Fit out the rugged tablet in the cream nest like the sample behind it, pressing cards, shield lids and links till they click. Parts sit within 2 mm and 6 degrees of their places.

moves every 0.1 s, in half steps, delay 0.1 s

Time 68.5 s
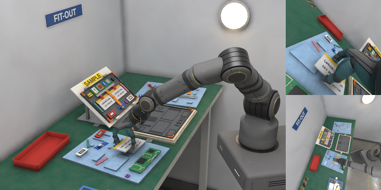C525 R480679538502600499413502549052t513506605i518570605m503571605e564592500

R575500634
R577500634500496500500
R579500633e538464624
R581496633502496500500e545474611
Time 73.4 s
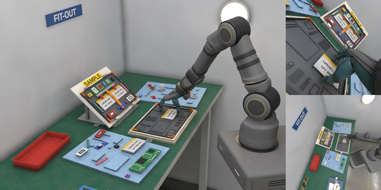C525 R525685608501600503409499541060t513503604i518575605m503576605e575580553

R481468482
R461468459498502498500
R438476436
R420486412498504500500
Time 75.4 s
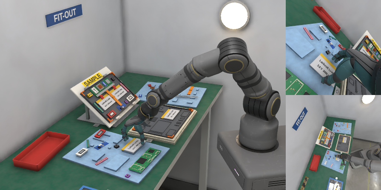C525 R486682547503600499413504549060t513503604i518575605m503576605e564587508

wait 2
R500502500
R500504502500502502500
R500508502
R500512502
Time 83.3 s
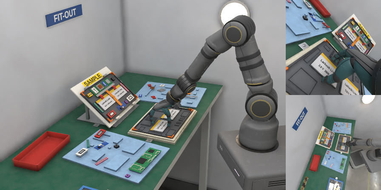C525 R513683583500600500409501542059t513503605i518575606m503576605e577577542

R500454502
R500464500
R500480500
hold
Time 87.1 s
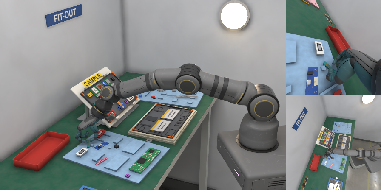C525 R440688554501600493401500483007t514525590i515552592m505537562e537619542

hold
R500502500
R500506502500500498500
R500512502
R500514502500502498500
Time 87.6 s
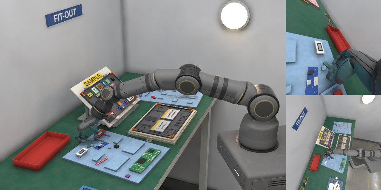C525 R440689554501600493401500483007t514526590i515553592m505537562e536619542

R500510500
hold
hold
hold
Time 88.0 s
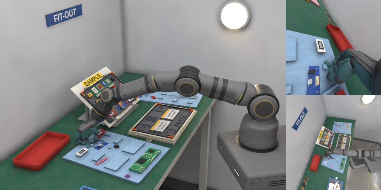C525 R440690554502600493401501484007t514526590i515553592m505537562e536620542

Rt500501500i500498500
Rt500504500i500495500
hold
Ri500495500
Rt500503500i500495500
Ri500497500
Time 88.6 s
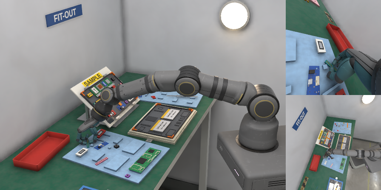C525 R440690554502600493401501484001t514529590i515548592m505537562e536620542

Rt500500499i500498498
Rt501502498i501497497m500500498
Rm500500497
R500492500t501505498i501495498
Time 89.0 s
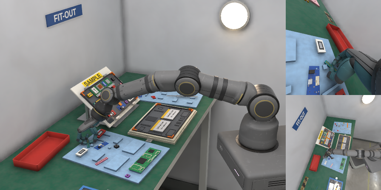C525 R440690554502600493401501484001t515529590i516547591m505537561e536620542

R502482500500498500500m500500497
R513468505500494500500m500500497
R529462508500488500500
R560460514500476500500
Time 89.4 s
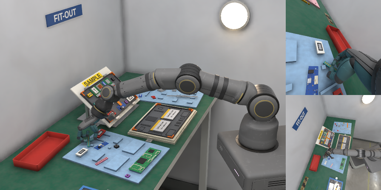C525 R442686555502600493402501481001t515528591i516547592m505537557e538616542

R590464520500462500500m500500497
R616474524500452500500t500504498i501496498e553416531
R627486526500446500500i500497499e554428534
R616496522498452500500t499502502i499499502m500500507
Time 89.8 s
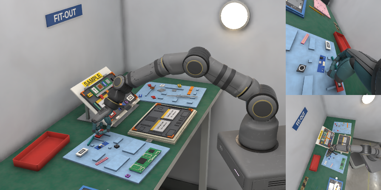C525 R458681558503600494408500460000t515533589i517543590m506537555e544605546

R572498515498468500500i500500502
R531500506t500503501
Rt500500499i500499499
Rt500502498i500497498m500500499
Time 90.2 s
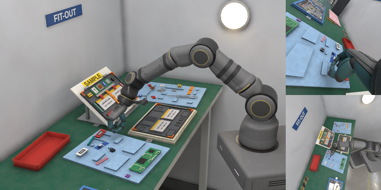C525 R470681561504600494417500444000t515534591i516543592m506537562e550598550

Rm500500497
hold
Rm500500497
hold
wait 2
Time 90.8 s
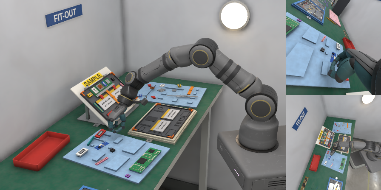C525 R470681561504600494417500444000t514533590i516543591m506537558e550598550

R494500499502506502500t500501499i500499499
R484500497502516502500t500498500i499504500m500500502
R470500496504532503500t500494500i499509500m500499503
R456500495505544503500t501493501i499510501m500499503
R446500493508556502500t500494501m500500502
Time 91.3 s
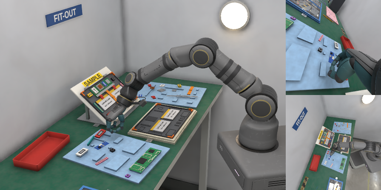C525 R467681560503600495412500452000t514532590i516546591m506536559e550597549

R440502492508562502500m500500502
R436502491510566502500m499501502
R436502493510566502500
R438500491510562502500
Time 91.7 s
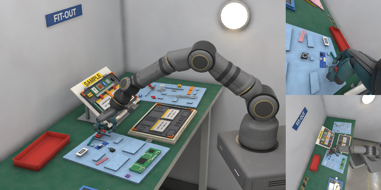C525 R457682559501600499401501487006t514526591i515553592m506536562e547599540

R445500491508556502500
R455504493508544502500
R464512495506534499500
R476516497506524501500
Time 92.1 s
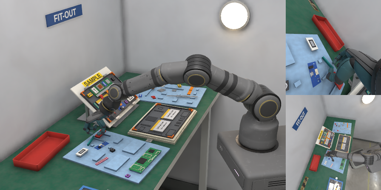C525 R447682558501600503402500522007t514525591i515553592m505537563e541607527

R486518497504516501500
R492514498502508500500
R496508499500504500500
R498504502500502500500
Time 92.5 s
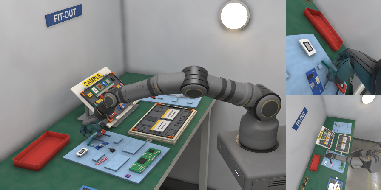C525 R444685558502600506406500533007t514525591i515553592m505537563e538614522

hold
hold
hold
R500502500502500502500
R499504496503500507500
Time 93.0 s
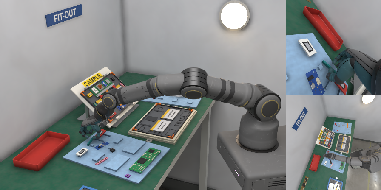C525 R444686558502600506406500534007t514525591i515553592m505537563e538615522

R497508495503500507500
R498510498
R500512500
R500508500
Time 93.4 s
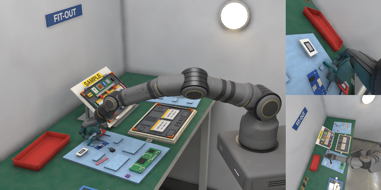C525 R443687557498600507406496534007t514525591i515553592m505537563e538615521

hold
hold
hold
Rt500505500i500496500
Rt500506500i500494500
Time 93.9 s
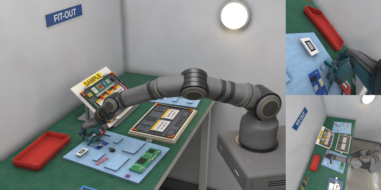C525 R443688557498600507406496534007t514526591i515553592m505537563e538615521

hold
Ri501494499
Rt501502499i501494499
Rt501502499
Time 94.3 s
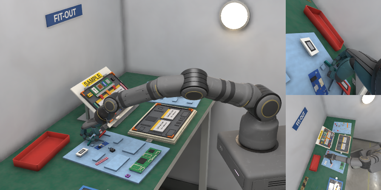C525 R443688557498600507406496534000t514531591i516547592m505537563e538615521

Rt500499500i500499500
Rt500501499i500498499m500500499
Rt500503498i500497498m501500497
hold
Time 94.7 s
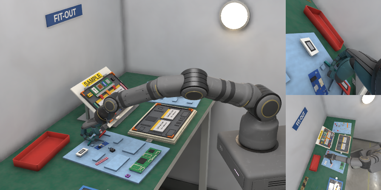C525 R443688557498600507406496534000t515531590i516545592m505537562e538615521

Rt501504498i501496498m500500497
Rt501505498i501495497m500500497
hold
R500496502m500500497
R498494502498500502500
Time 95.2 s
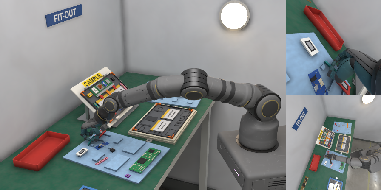C525 R443688557498600507406496534000t515531590i516545592m506537557e538615521

R494494499489500502500
R490498498481500502500m500500498
R490504500479500502500
R492508500482500500500
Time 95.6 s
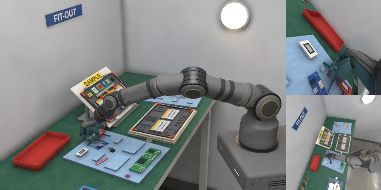C525 R442688557497600500406498534000t515531591i516545592m505537555e538614524

R496508499m500501498
hold
hold
hold
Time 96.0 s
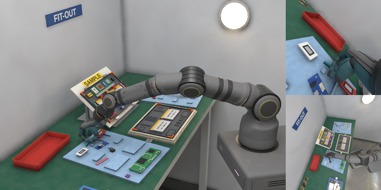C525 R441689556497600494406500534000t515531591i516545592m505538553e537615527

Rt500503498i501497498
Rt500501500i500499500
Rt500499500i500501500
Rt500498500i500502500
Rt500497500i500503500
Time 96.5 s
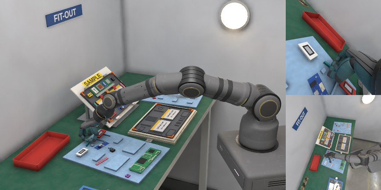C525 R441689556497600494406500534000t515531591i516545592m505538553e537615527

Rt500494500i499507500m500499503
Rt500496500i499507500m500499506
Rm500498506
Rm500500505
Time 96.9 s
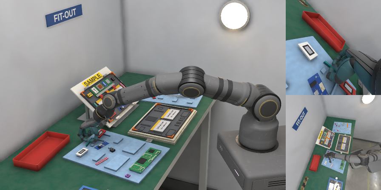C525 R441689556497600494406500534006t515526591i515552592m505537557e537615527

Rm500500504
hold
R504502501
R508504500
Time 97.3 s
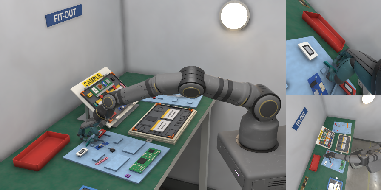C525 R441689556497600494406500534007t515526591i515553592m505536562e537615527

R511502498
R511498496
R511496496
R509498496
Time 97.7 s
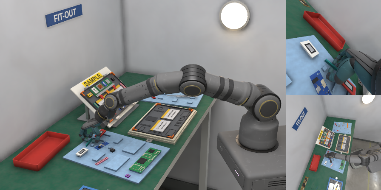C525 R443689556497600494406500534007t515526591i515553592m505536562e538614527

R507496497m500500501
R502496498
R500494500
R498494502
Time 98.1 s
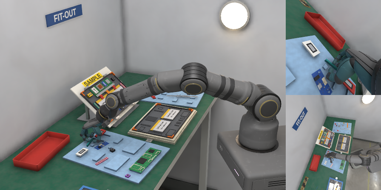C525 R444689555497600494406500534007t515526591i515553592m505536562e539612526

R498494502
hold
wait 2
R498500500498498500500
R494500501500492502500
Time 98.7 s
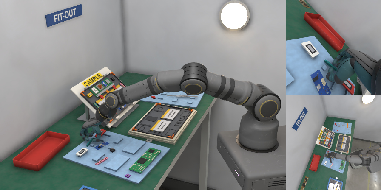C525 R444688556497600494406500534007t515526591i515553592m505536563e538612526

R491500502500488502500
R493502505500490502500
R496506501
R498506502
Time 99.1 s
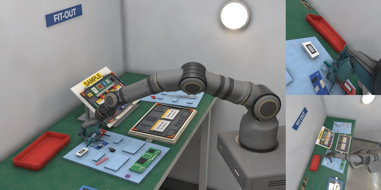C525 R442688556497600494404499529007t515526591i515553592m505536563e538613529

hold
hold
hold
Rt500504500i500495500
hold
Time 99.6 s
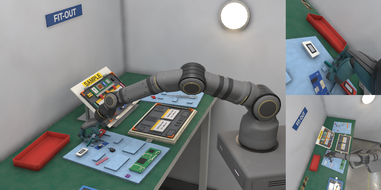C525 R442689556497600493404499528006t515526591i515553592m505536563e538613529

Ri501495500
Rt500503500i501495500
Ri501495500
Rt500503500i500495500
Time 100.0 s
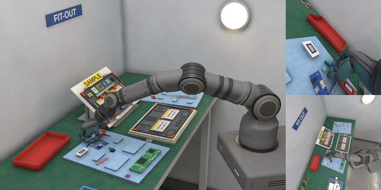C525 R442689556497600493404499528000t515530591i516546592m506536563e538613529

Rt500503500i500496500
Rt500500499i500499499
Rt500502498i501497498m500500499
Rt500503498i501496497m500500497
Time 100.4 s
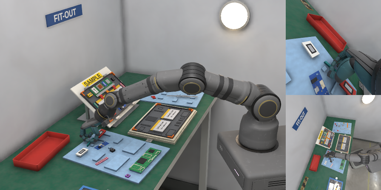C525 R442689556497600493404499528000t515531591i516544592m506536562e538613529

Rt501505498i501495498
Ri501495497m500500497
R500496500m500500497
R500486500
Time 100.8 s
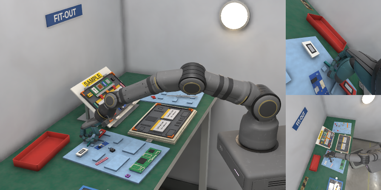C525 R442689556497600493404499528000t515531591i516544592m506536559e538613529

R504476501502500502500m500500497
R510466502503502507500
R522462502503506515500
R538460506507510524500t500506497m500500498
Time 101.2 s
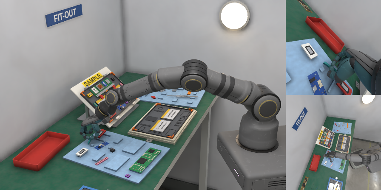C525 R443684556493600494405495529000t515531591i517544592m506536556e540608529

R554472507510512529500
R562488509512514531500
R562496507514514529500m500501498
R560494504516514534500
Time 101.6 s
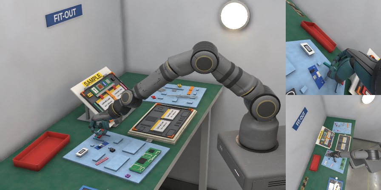C525 R452681558477597501409478535000t515531591i517544592m506536554e548596534

R562494498517514538500
R560500496516514540500
R557508499515512536500
R547520499514510529500
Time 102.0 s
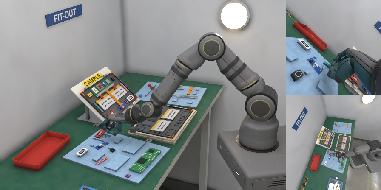C525 R463680558454587516422452540000t515531591i517544592m506537553e555591547

R538528504512510523500
R526528501509508514500
R518524502504504509500
R510516502503502505500
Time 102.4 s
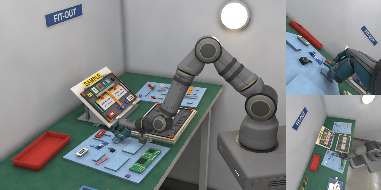C525 R468684559446581523429442540000t515531591i517544592m506537553e553594547

R504512501
R502506500
hold
hold
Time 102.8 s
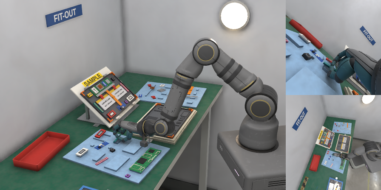C525 R469686559445580524430440540000t515531591i517544592m506537553e551595547

hold
R500502502
R500504502
R500506502
R498506500
hold
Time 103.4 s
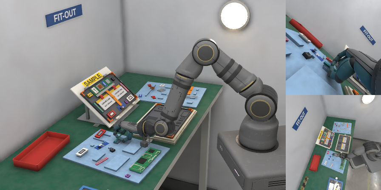C525 R469687559445580524430440540000t514531591i517544592m506537553e551596547

hold
hold
R500502500
R502502500t502504498
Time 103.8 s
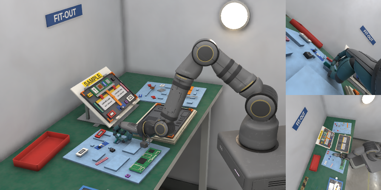C525 R469687559445580524431440540000t514532590i516545592m506537553e550596547

R504502499
hold
hold
R500502500500500500500
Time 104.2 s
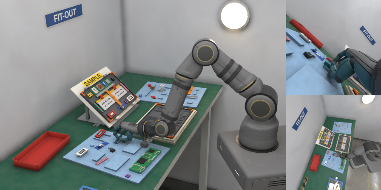C525 R470687559445580524431440540000t515532589i516546593m506537553e550596547

hold
hold
R500500500t501502500i500496498
R500496500t500500501i500499500
R500488500t500499500i500501500
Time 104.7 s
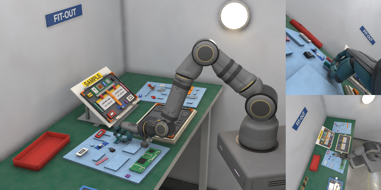C525 R470687559445580524431440540000t515532589i516546593m506537553e550596547

R500478500500502500500t500498500i500502500
R500474500498508498500t500497500i500503500
R498476500497514495500t500491501i499509499m500499504
R498484500494528491500t499487502i498514499m500499506
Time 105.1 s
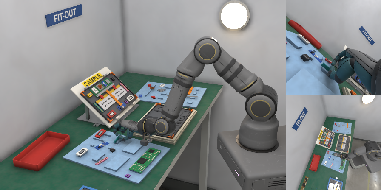C525 R470684559445580524431440541000t515530590i516547593m506537553e552594546

R496490499491542486500t498483501i497517499m500499507
R496496497486554481500t498484503i497518501m500500505
R496498497482558480500t499482509i498518508m500500504
R498500500479562481500i500511508e482518490
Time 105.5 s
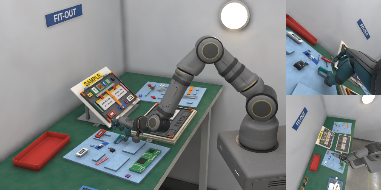C525 R470682559458585531438448559024t513514592i513565592m506536560e552592542

R498500500477562483500t500493505i500507506
R498500500475562485500t500497501
R498500500474562487500
R500500500474562489500
